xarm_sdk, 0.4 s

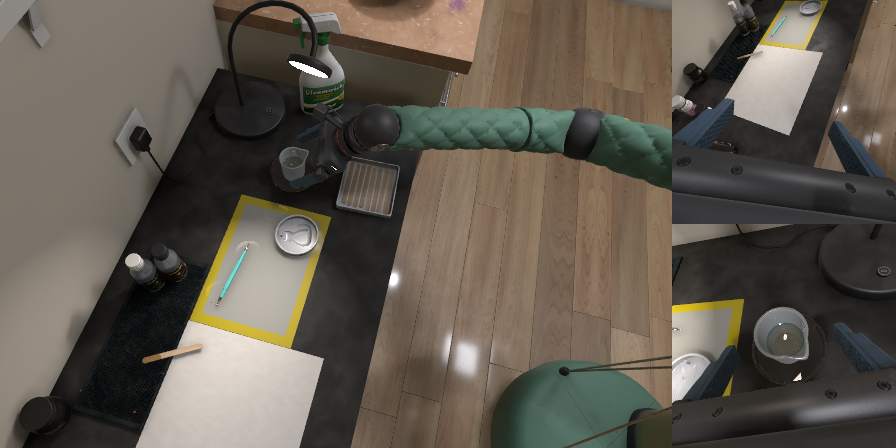R 994 -328 819, 74 13 -66, 17 -98 0, 110. L 773 407 1002, 44 -66 -61, -89 -23 -39, 110. Camera 790 202 1674, 9 -42 -90, -96 -26 3
right.set_servo_cartesian([993.7, -327.9, 819.2, -179.9, -48.4, 9.9])
right.set_gripper_position(848)
left.set_servo_cartesian([772.6, 407.4, 1002.4, -147.9, -43.5, -98.7])
left.set_gripper_position(850)

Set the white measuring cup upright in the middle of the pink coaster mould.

right.set_servo_cartesian([927.5, -339.0, 867.3, -179.5, -48.5, 9.6])
right.set_gripper_position(850)
left.set_servo_cartesian([772.1, 407.5, 1002.7, -147.8, -43.4, -98.8])
